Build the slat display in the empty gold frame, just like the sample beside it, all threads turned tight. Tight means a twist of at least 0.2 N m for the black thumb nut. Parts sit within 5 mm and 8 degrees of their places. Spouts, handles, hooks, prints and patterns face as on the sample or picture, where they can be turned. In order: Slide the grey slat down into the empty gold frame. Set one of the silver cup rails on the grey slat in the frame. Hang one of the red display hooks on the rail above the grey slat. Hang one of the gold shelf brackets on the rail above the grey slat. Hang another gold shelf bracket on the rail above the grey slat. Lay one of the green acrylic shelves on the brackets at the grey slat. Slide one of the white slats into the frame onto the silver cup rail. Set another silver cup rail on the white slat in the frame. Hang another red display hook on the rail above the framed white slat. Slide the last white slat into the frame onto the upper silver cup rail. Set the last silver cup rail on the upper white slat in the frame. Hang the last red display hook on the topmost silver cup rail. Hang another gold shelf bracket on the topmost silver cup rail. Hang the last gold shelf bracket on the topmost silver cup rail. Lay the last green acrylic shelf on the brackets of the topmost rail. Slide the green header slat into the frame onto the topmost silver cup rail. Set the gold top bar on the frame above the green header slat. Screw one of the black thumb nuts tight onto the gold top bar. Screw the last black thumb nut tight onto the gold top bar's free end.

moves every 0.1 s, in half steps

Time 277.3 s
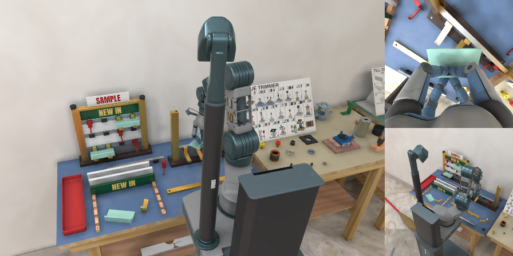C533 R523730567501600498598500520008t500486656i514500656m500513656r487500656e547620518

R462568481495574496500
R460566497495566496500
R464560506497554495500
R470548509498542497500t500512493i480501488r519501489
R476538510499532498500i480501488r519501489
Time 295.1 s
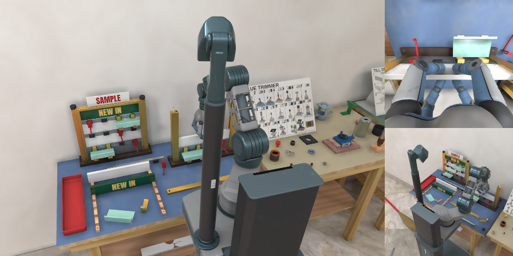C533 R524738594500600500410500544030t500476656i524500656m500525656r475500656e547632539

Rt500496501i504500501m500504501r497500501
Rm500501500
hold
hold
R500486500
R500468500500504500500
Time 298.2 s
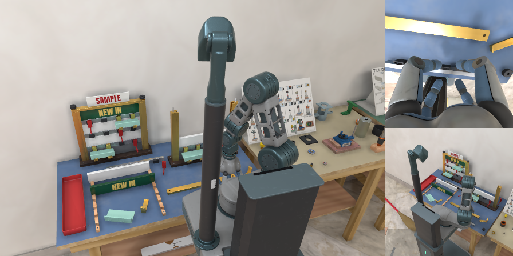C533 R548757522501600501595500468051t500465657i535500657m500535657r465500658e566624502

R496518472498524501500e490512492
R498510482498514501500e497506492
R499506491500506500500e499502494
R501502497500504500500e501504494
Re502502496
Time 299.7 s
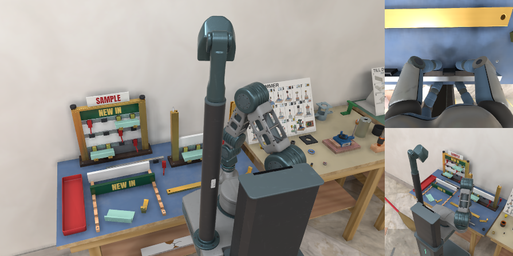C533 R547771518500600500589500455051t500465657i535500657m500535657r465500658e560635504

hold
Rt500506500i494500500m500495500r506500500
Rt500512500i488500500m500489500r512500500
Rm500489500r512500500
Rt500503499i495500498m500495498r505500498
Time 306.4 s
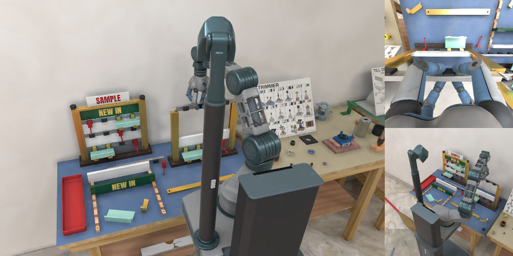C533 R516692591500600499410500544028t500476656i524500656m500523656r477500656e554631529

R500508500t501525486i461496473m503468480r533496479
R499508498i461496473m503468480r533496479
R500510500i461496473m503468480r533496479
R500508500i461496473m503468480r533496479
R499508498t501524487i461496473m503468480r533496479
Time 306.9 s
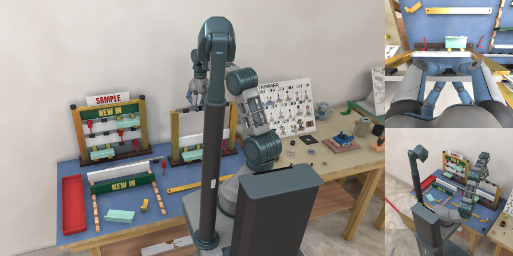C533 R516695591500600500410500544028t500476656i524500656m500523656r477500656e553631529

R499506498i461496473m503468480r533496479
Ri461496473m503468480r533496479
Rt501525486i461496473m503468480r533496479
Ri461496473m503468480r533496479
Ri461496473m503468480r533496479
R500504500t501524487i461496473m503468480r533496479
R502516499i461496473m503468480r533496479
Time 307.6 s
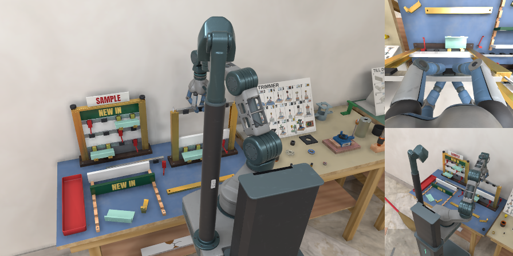C533 R516696591500600500410500544028t500476656i524500656m500523656r477500656e553631529

R502534499i461496473m503468480r533496479
R500552500t501525486i461496473m503468480r533495479
R499568498i461496473m503468481r533495480
R499582498i461496473m503468481r532495480
R500588500t501524487i461496473m503468481r532495480
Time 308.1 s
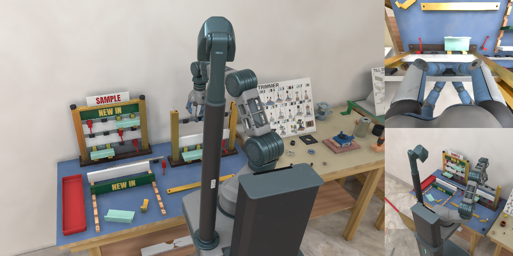C533 R516712590500600500410500544028t500476656i524500656m500523656r477500656e553634530

R500588500i461496472m503468480r533495479
R500578500t501525486i461496472m503468480r533495479e494526513
R502560499t501525486i461496473m503469481r532495480e496524509
R502540499t501525486i462496474m503469481r532495480
R499522498i462496474m503469481r532495480
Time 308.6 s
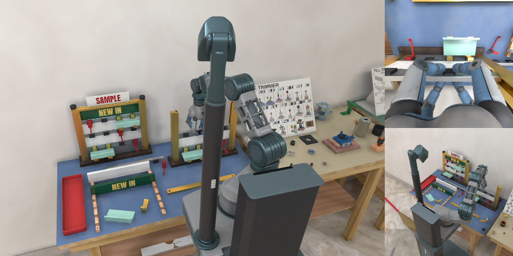C533 R516731591500600500410500544028t500476656i524500656m500523656r477500656e552640533

R497510499i462495473m503469480r532495479
Ri461495473m503469481r532495480
Rt501524487i461495473m504469481r532495480
Rt501524487i462495474m504469481r532495480
Rt501524487i462495474m504469481r532495480
R500500500t500513494i479497489m502483492r517497492
Rt500501500i499500500m500501500r499500500
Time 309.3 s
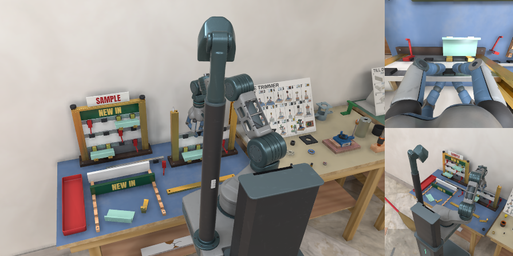C533 R516732591500600500410500544029t500476656i524500656m500523656r477500656e551640534

Rt500498500i502500500m500502500r498500500
Rt500496500i504500500m500504500r496500500
Rt500492500i508500500m500509500r490500500
Rt500490501i509500500m500511501r488500501
Rt500493501i507500501m500510501
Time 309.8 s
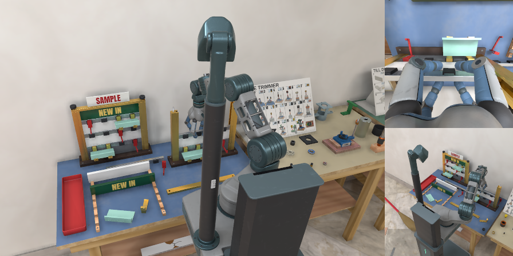C533 R516732591500600500410500544048t500466657i533500657m500533656r466500657e551640534

Rm500505501r496500501
hold
hold
R500484500
R502468503498504501500
R506456513498518501500
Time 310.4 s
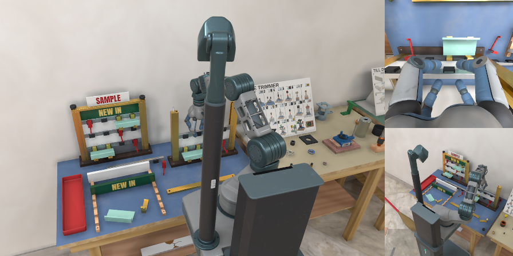C533 R516729591500600500410500544053t500464657i536500657m500536657r464500658e552639533

R510452524500534500500t500505500i494500500m500495500r506500500
R517454539499556498500t500511500i488500500m500489500r512500500
R521462548499572498500t500511500i488500500m500489500r512500500
R522478554502578499500t500511500i488500500m500488500r512500500
R524492553503580498500t500504500i495500500m500493500r506500500e496520531
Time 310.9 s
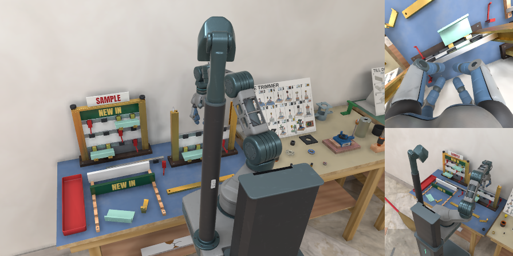C533 R520719601500600500445501583031t500476657i524500658m500526657r476500658e552639538

R526504552503580498500t500504500i495500500r505500500
R526516552505580497500t500501500i498500499r502500499
R523528552506580499500t500507497i489500495m500490495r511500495
R522536550509582499500t500502500i499500500m500497500r501500500
R528542549509582499500t500506497i489500495m500489495r511500495
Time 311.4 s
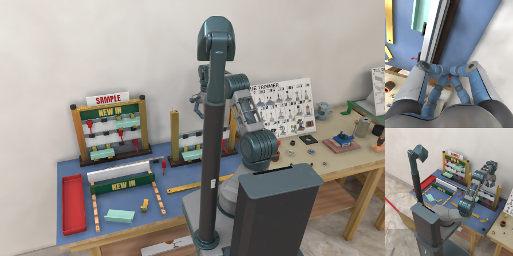C533 R527724615503600503517497598015t500483656i515500655m500517655r485500655e550645547

R532546544509580499500t500511494i482500490m500482490r518500490e502536525
R534548540508580502500t500501499i498500499m500498499r503500499
R543548534508580505500t500504499i494500497m500494497r507500497
R549550529510578505500t500493504i507500504m500506504r493500504
R553552521513576501500t500498501i501500501m500500501r499500501
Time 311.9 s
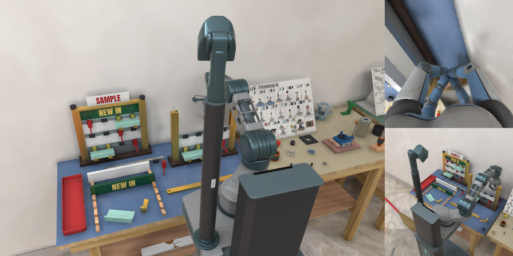C533 R537737625505600506579493561008t500486655i511500653m500513654r490500654e553654554

R559550511511572503500t500495503i508500504m500506504r491500504
R560550502509570504500
R556546498509564504500r494500502e529516498
R546542495506560501500i503500501
R538538493504556500500
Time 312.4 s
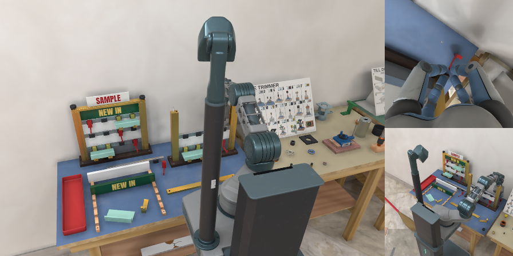C533 R551749626508599510599492507018t500481658i518500657m500518658r482500657e559658554

R530534495503552498500m500501500
R525530494502550496500
R519526493501546494500
R513522494502540492500
R508518495502534492500
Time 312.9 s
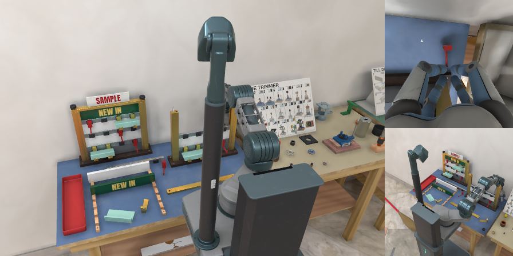C533 R559758625516598507590488458019t500481658i519500657m500519658r481500657e558662556

R504514495500526493500
R502508496500518496500
R502504499501510497500
R500502500
hold
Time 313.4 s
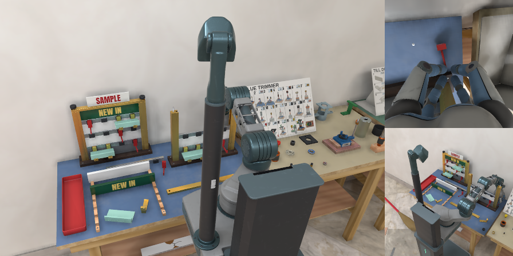C533 R560760624520598505583485445019t500481658i519500657m500519658r481500657e556664558

hold
hold
R500512500
R500526500
R500538500e502528503
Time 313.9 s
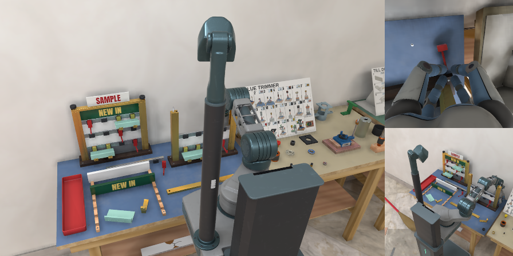C533 R560764624521598505583485446019t500481658i519500657m500519658r481500657e555665558

R499540498500498500500
R500532500
R498522501
R500512500
hold
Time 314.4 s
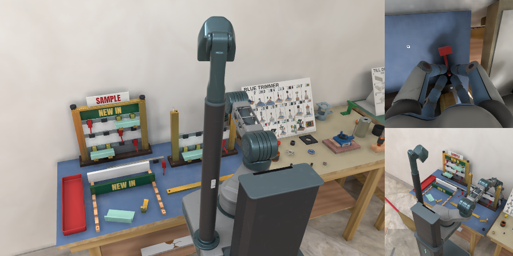C533 R559770624521598505583485446019t500481658i519500657m500519658r481500657e555670559

hold
Rt500505500i495500500m500495500r505500500
hold
Rt500505500m500495500r505500500
Rt500506500i495500500m500494500r505500500
Rt500506500i495500500m500494500r505500500
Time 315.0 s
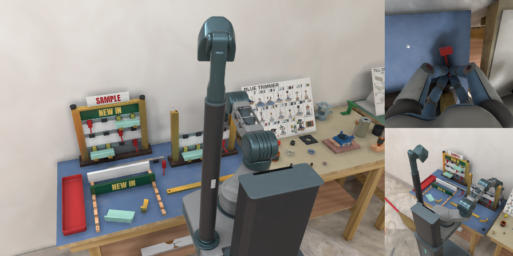C533 R560770624520598505583485446009t500486658i514500658m500514658r486500657e555670559

Rt500506500i499500500m500499500r505500500
Rt500500499m500500499r506500500
Rr506500499
Rt500507496i490500496m500489495r508500496
Rt500513494i483500491m500482491r514500490
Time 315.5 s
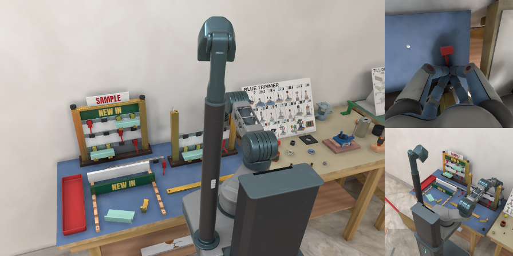C533 R560770624520598505583485446007t500488658i514500658m500514658r490500659e555670559

Rt500517492i477500487m500476487r520500486
hold
Rr519500488
Ri479500488
hold
hold
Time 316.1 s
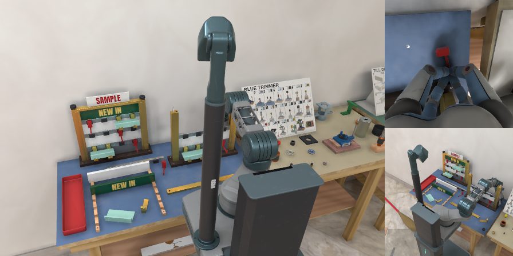C533 R560770624520598505583485446002t500490658i512500658m500511658r490500657e555670559

R500496500
R500492500t500513493i482500490m500481489r517500490
R500490500
R500492500m500482490
hold
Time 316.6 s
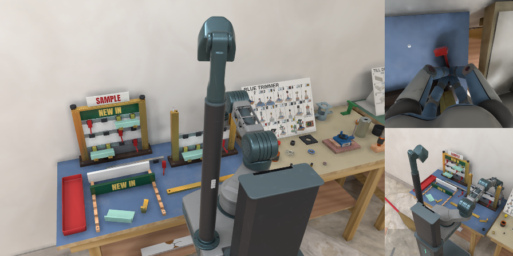C533 R559768624520598505583485446003t500490658i512500658m500511658r490500658e555669559

Rt500512494i485500492m500484492r514500492
Rm500484491
hold
R500496500
R497484499
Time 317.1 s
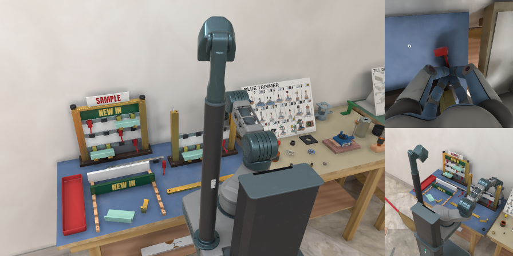C533 R559768624520598505583485446003t500490658i512500658m500512658r490500658e555669559

R492466498501496497500
R480444494502488496500
R466426491504482495500
R459418488504482495500
R457420487502484496500t500512493m500483490r515500491
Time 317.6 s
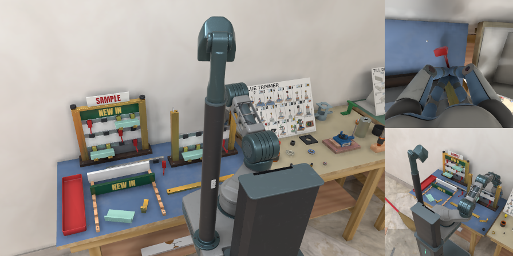C533 R552750622523597511589484456003t500490658i512500658m500512658r490500658e552658553

R457422484500486500500t500514492i483500491m500481489r517500490
R455422481500488504500t500515491i481500489m500479487r519500488
R455424474498492508500t500516491i480500489m500478487r520500488e502460466
R456428468497498514500e514466465
R465432456496504517500
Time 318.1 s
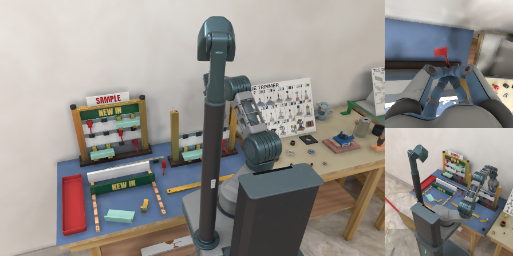C533 R541732616516598512592489463002t500490658i512500658m500511658r490500658e552646544

R474438440495508515500
R487448426492512514500
R496460418492518514500
R507470413491520513500
R510480411490522511500
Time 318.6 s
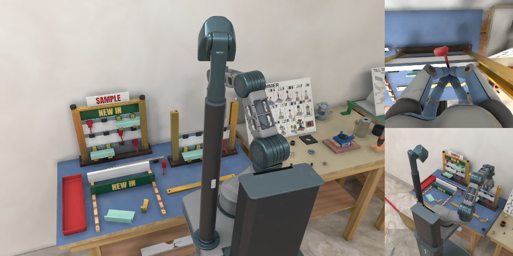C533 R538719594505600506587499451002t500490658i512500658m500511658r490500658e561634529

R509496412485524510500
R508514419481522507500
R505532440482518504500
R500542462482514502500
R497538481487510501500t500514492i484500491m500481489r517500490
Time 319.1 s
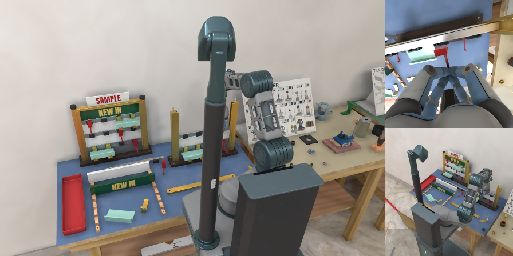C533 R539724578501600493579495438002t500490658i512500658m500511658r490500658e566631523

R499526494491504501500t500512494i486500493m500484491r514500492
R499512498
R498504501
Rt500512493
hold
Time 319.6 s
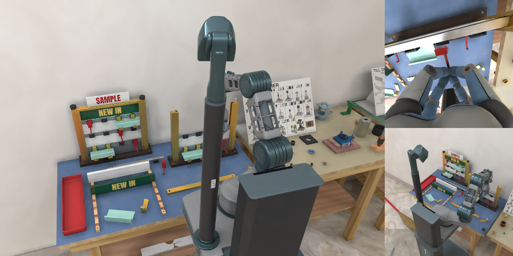C533 R538727577500599489578493437003t500490658i513500658m500512658r490500658e566632525

hold
R498506501
R498510504498500501500
R497512507
R497512507
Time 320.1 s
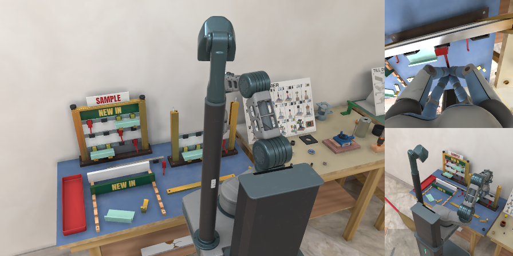C533 R538729578500599488578493437003t500490658i512500658m500512658r490500658e565633527

R498510504
R499510503e501510502
R501510502502500499500
R502510499503500501500
R501512497504500502500
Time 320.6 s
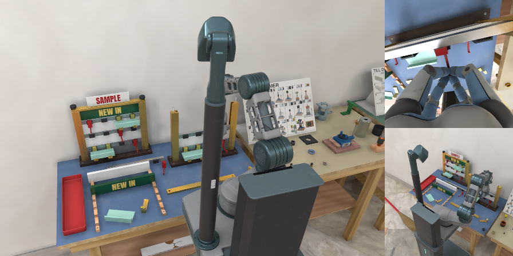C533 R538732579499599489578494437003t500490658i512500658m500512658r490500658e565635527

R502512499506500501500
R502512499508500502500
R499512498508500502500
R499510498507500503500
R500508500506500501500
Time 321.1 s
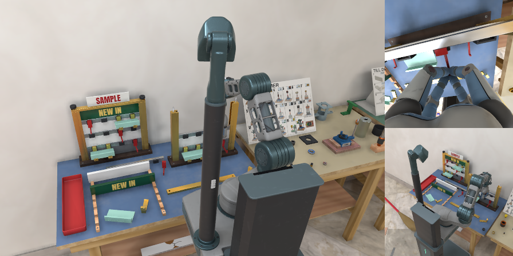C533 R538735579498600495578499437003t500490658i512500658m500512658r490500658e566634525

R500506500503500501500
hold
hold
hold
Rt500509495i490500494m501487493r511500494
Rt500503498i496500498m500496498r504500498
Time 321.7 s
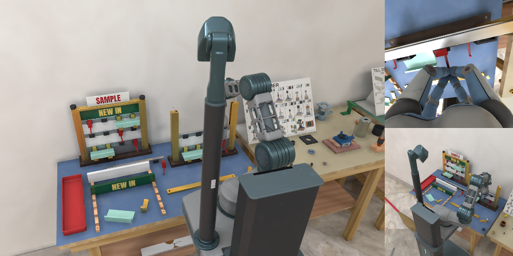C533 R538736579497600496578500437003t500490658i512500658m500512658r490500658e566634525

Rt500499500i501500500m500501500r499500500
Rt500496500i503500500m500503500r496500500
Rt500495500i505500500m500505500r495500500
Rt500490499i509500499m500509499r492500499
Rt500493499i505500499m500506499
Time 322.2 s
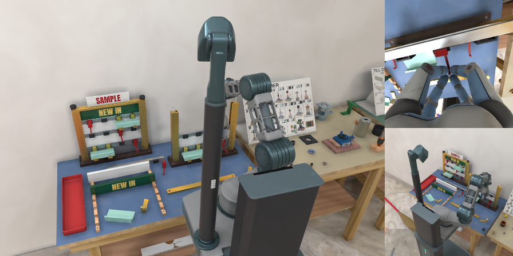C533 R538736579497600496578499437014t500484658i518500658m500517658r485500658e566634525

Rt500496500
Ri499500500m500500499r498500500
Rm500499500
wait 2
R501484497
R500468493500496500500
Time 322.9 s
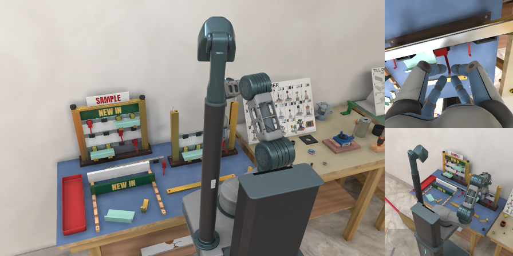C533 R538735579497600496578499437021t500480658i520500658m500520657r480500657e566634524

R490452485501484502500
R475444475501468502500t500495500i506500500m500506500r494500500
R452444461501448502500t500491500i509500500m500509500r491500500
R435450449503434501500t500492500
R424458444503424501500
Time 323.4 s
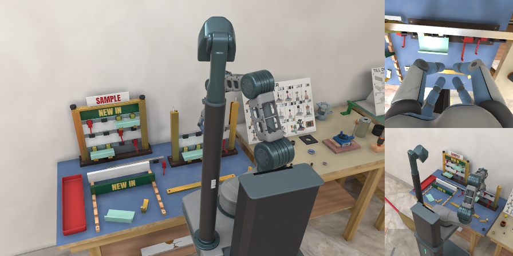C533 R529721570497600497595501469035t500473658i526500658m500526657r474500657e565628516

R421470446501422502500
R418486452501422502500
R415502459501420502500
R413514467501420502500
R410526474501422502500
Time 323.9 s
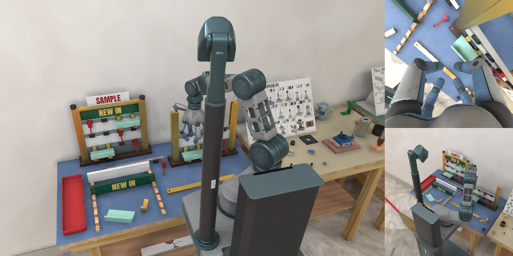C533 R509718559498600497594502534038t500471658i528500658m500528657r472500657e556627514

R406534479502422503500
R404538482502420503500
R403540485503420501500
R400540487503420501500
R394538489501422502500
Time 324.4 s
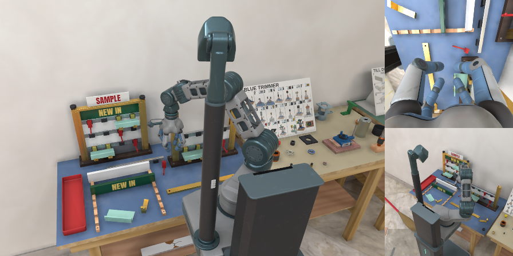C533 R483728554499600498547502588038t500471658i528500658m500528657r472500657e536633520

R393538491502422503500
R390538494502420503500
R388538495503420501500e416570513
R385538494503420501500
R388540495501422502500
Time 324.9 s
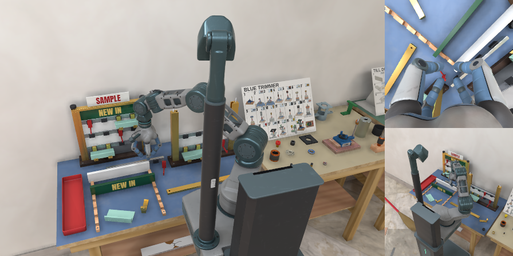C533 R451739552500600498468502595038t500471658i528500658m500528657r472500657e512648524

R391536495501426502500
R399534497504432502500
R414528498504440502500
R426524499501450502500
R441518499501460502500
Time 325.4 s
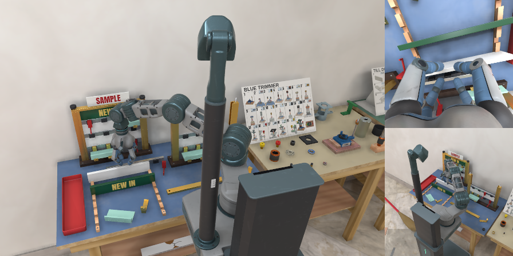C533 R426747551501600499420501560038t500471658i528500658m500528657r472500657e490661526

R455514500501468502500
R471508499501480502500
R483506499501488502500
R493502500
R497500499
